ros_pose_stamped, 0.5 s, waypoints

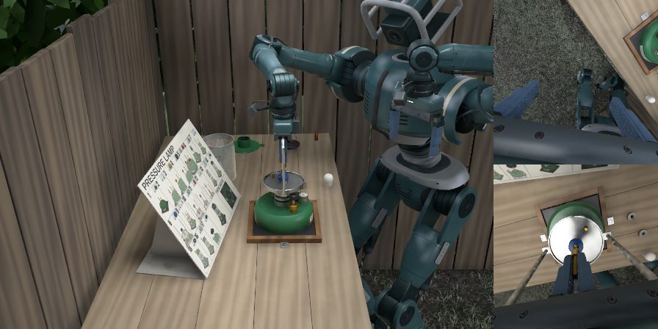R 465 -40 216, 1 0 -100, -61 -79 -1, 8. L 314 273 332, 0 0 -100, 0 -100 0, 110. Base. Camera 1272 1048 881, -48 -75 -45, -83 55 -4
right_pose: {position: {x: 0.4651, y: -0.0403, z: 0.2162}, orientation: {x: -0.947, y: 0.321, z: -0.004, w: 0.003}}
right_gripper: {position: 0.0077}
left_pose: {position: {x: 0.3144, y: 0.2730, z: 0.3317}, orientation: {x: 1.000, y: 0.000, z: 0.000, w: 0.000}}
left_gripper: {position: 0.1100}
base: {forward: 0.0000, left: 0.0000, turn_left: 0.000}

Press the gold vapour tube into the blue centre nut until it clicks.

right_pose: {position: {x: 0.4666, y: -0.0413, z: 0.2067}, orientation: {x: -0.947, y: 0.321, z: -0.005, w: -0.001}}
right_gripper: {position: 0.0003}
base: {forward: 0.0000, left: -0.0001, turn_left: 0.000}
